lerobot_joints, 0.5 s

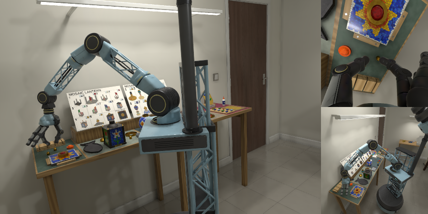R joints 26 45 17 89 -8 47 -64, 792 -160 88, 4 9 -100, 57 82 10, 27, tips 0 -26 176, 30 122 159, 0 24 178, -30 125 157. Torso joints 522. Base. Camera 20 1085 502, 5 -98 -20, -100 -4 -9
{"j1.pos": 25.7, "j2.pos": 44.8, "j3.pos": 16.7, "j4.pos": 88.8, "j5.pos": -8.3, "j6.pos": 47.2, "j7.pos": -63.6, "grip.pos": 18, "thumb_x.pos": 0.0, "thumb_y.pos": -26.3, "thumb_z.pos": 176.0, "index_x.pos": 30.3, "index_y.pos": 122.3, "index_z.pos": 158.9, "middle_x.pos": 0.0, "middle_y.pos": 23.9, "middle_z.pos": 178.1, "ring_x.pos": -30.3, "ring_y.pos": 124.7, "ring_z.pos": 156.7, "t1.pos": 521.6, "forward.pos": 0.0, "left.pos": 0.0, "turn_left.pos": 0.0}

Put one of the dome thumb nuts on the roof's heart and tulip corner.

{"j1.pos": 23.6, "j2.pos": 50.4, "j3.pos": 16.6, "j4.pos": 82.4, "j5.pos": -10.9, "j6.pos": 47.3, "j7.pos": -66.1, "grip.pos": 18, "thumb_x.pos": 0.0, "thumb_y.pos": -26.8, "thumb_z.pos": 176.1, "index_x.pos": 30.3, "index_y.pos": 124.8, "index_z.pos": 156.7, "middle_x.pos": 0.0, "middle_y.pos": 23.4, "middle_z.pos": 177.7, "ring_x.pos": -30.3, "ring_y.pos": 124.8, "ring_z.pos": 157.1, "t1.pos": 521.7, "forward.pos": 0.0, "left.pos": 0.0, "turn_left.pos": 0.0}
